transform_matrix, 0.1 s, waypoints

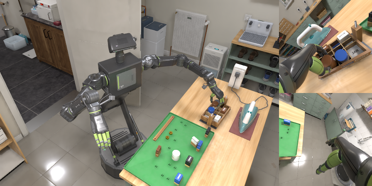R 521 -397 350, 0 0 -100, 99 -16 0, 96, tips 15 -12 123, 21 106 124, 4 106 125, -13 107 122, -28 104 102. L 514 551 89, 0 1 -100, -96 -27 -1, 41, tips 15 -19 124, 24 -76 125, 5 -75 125, -10 -43 56, -22 -42 51. Base. Camera 1223 -668 1256, -63 44 -64, 57 82 0
right matrix: 0.164 0.986 0.001 0.521 0.986 -0.164 -0.002 -0.397 -0.002 0.002 -1.000 0.350; gripper: 0.096; thumb: 0.015 -0.012 0.123; index: 0.021 0.106 0.124; middle: 0.004 0.106 0.125; ring: -0.013 0.107 0.122; little: -0.028 0.104 0.102
left matrix: 0.266 -0.964 0.004 0.514 -0.964 -0.266 0.007 0.551 -0.006 -0.006 -1.000 0.089; gripper: 0.041; thumb: 0.015 -0.019 0.124; index: 0.024 -0.076 0.125; middle: 0.005 -0.075 0.125; ring: -0.010 -0.043 0.056; little: -0.022 -0.042 0.051
base: 0.000 0.000 0.000

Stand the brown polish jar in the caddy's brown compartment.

right matrix: 0.164 0.986 0.001 0.521 0.986 -0.164 -0.001 -0.397 0.000 0.001 -1.000 0.350
left matrix: 0.259 -0.966 0.006 0.514 -0.966 -0.259 0.007 0.551 -0.005 -0.008 -1.000 0.068; gripper: 0.027; thumb: 0.015 -0.027 0.123; index: 0.024 -0.072 0.125; middle: 0.005 -0.071 0.124; ring: -0.010 -0.043 0.055; little: -0.021 -0.041 0.052
